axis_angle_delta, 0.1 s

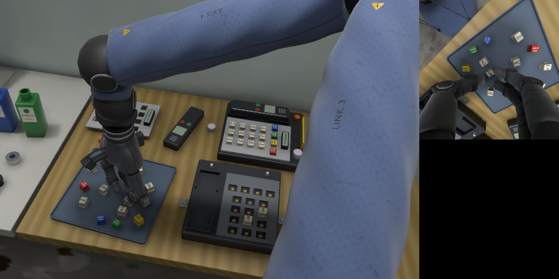R 578 96 60, 0 0 -100, 61 79 -1, 17, tips 0 -21 176, 15 19 178, -15 19 178. Base. Camera 63 -184 806, 69 13 -71, 25 -97 6

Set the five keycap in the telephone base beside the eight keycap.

position: -0.2 -0.2 -1.4; rotation: 0.34 -0.94 0.00 0.3; thumb: 0.0 0.0 0.0; index: 0.0 0.0 0.0; middle: 0.0 0.0 0.0
base: 0.0 0.0 0.0
